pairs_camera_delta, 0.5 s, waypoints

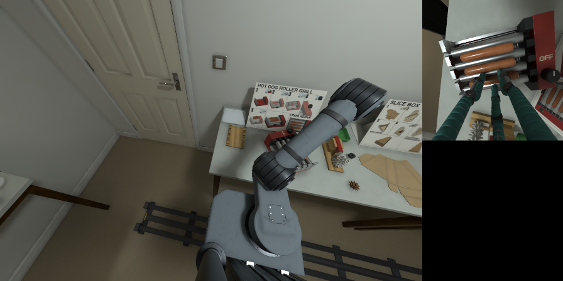R 505 48 804, -11 57 81, -71 -62 33, 34. Base. Camera 1676, 0 -54 -84

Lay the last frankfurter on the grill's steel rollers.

position x=+2 y=-29 z=-44 rotation rx=+0.1 ry=+0.0 rz=-0.1 grip=+1 | base forward=+0 left=+0 turn_left=+0.0
